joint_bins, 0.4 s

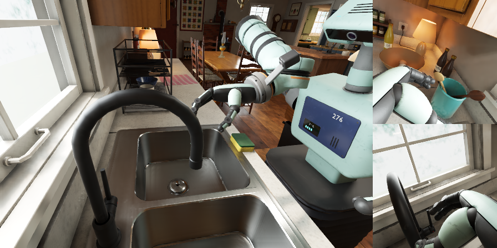R joints 136 30 -94 97 -148 90 -35, 543 119 1193, 60 61 -52, 71 -70 1, 44, tips 13 11 104, 20 68 105, 6 67 105. L joints 104 104 -64 134 101 -124 -153, 471 386 1223, 89 -2 -46, 3 -99 11, 81, tips 13 10 103, 18 -89 104, 3 -89 105. Torso joints 217. Camera 645 400 1355, -18 -85 -50, -98 19 4

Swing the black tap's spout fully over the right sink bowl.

121 105 128 88 130 116 119 138 128 128 128 128 128 128 128 128 128 128 128 128 129 129 127 129 255 128 128 128 128 128 128 128 128 128 128
